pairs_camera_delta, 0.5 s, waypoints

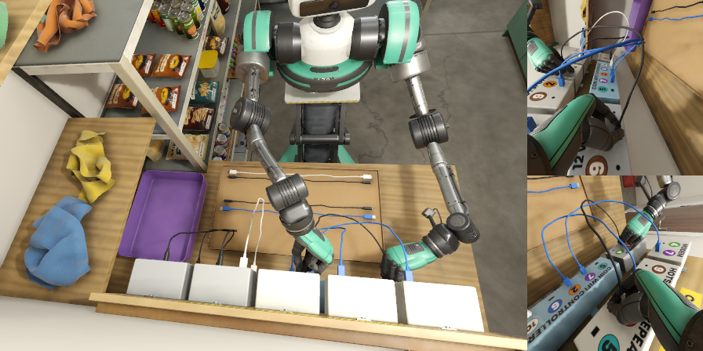R 88 215 631, -28 87 41, 96 21 20, 0, tips 18 42 123, 18 51 123, 7 45 63, -10 43 56, -22 42 51. L 335 277 740, -15 90 42, 99 14 5, 0, tips 17 -36 124, 16 -55 126, 7 -45 63, -10 -43 56, -22 -41 51. Base. Camera 1034, -14 -41 -90

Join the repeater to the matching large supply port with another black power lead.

R: position x=+2 y=-2 z=-2 rotation rx=+0.3 ry=+0.3 rz=+0.3 thumb thumb_x=+2 thumb_y=+27 thumb_z=-15 index index_x=+4 index_y=-23 index_z=-13 middle middle_x=+0 middle_y=+0 middle_z=+0 ring ring_x=+0 ring_y=+0 ring_z=+1 little little_x=+0 little_y=+0 little_z=+1 | L: position x=+1 y=-1 z=+2 rotation rx=-0.2 ry=-0.1 rz=-0.1 grip=+1 thumb thumb_x=+1 thumb_y=-32 thumb_z=-16 index index_x=+7 index_y=+33 index_z=-19 middle middle_x=+0 middle_y=+0 middle_z=+0 ring ring_x=+0 ring_y=+0 ring_z=+0 little little_x=+1 little_y=+0 little_z=+1 | base forward=+0 left=+0 turn_left=+0.0
